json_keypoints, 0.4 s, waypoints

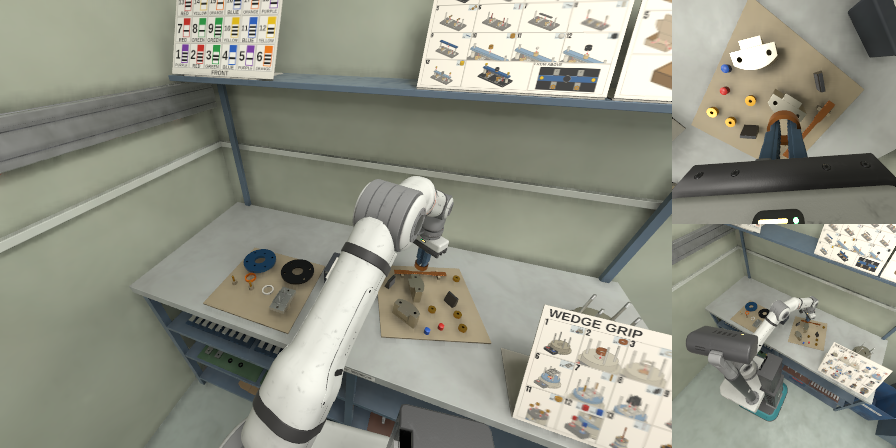R -194 -606 172, 0 0 -100, 75 -66 0, 9. Base. Head -77 36. Camera -55 65 780, 18 -79 -59, -98 -22 0
{"arm": {"points": [-193.8, -606.5, 292.1, -204.7, -596.4, 172.1, -183.1, -615.5, 172.0]}, "base": [0.0, 0.0, 0.000], "head": [-1.350, 0.625]}

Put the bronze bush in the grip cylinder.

{"arm": {"points": [-195.7, -605.9, 292.3, -208.3, -594.6, 172.3, -183.2, -616.8, 172.3]}, "base": [-27.0, -0.2, -0.006]}
